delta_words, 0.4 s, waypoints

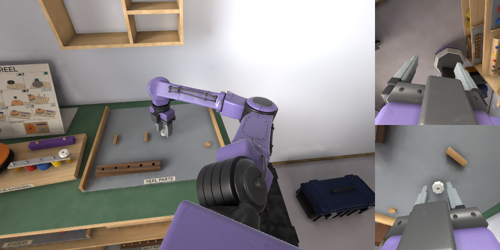R -99 552 535, 0 100 -1, -77 0 63, 45. L -456 444 -188, 0 100 0, 39 0 92, 94. Base. Head -67 44. Camera 1393, 0 70 72, 100 0 0

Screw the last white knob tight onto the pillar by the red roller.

R down 8 tipaway 0 L right 0 B500500500 E501500
